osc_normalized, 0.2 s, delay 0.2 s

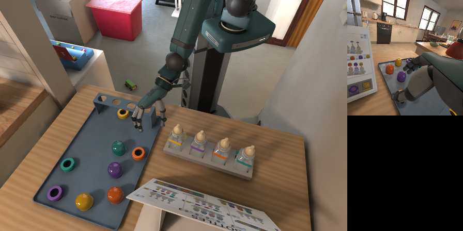R 367 -527 196, 50 -16 -85, -5 -99 15, 66, tips 15 7 124, 21 88 126, 4 88 125. Base. Camera 773 -640 812, -54 26 -80, 42 91 2

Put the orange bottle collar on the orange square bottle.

[-0.018, -0.130, -0.110, 0.033, 0.180, 0.126, -0.39, 0.000, 0.000, 0.000, 0.000, 0.000, 0.000, 0.000, 0.000, 0.000, 0.000, 0.000, 0.000]
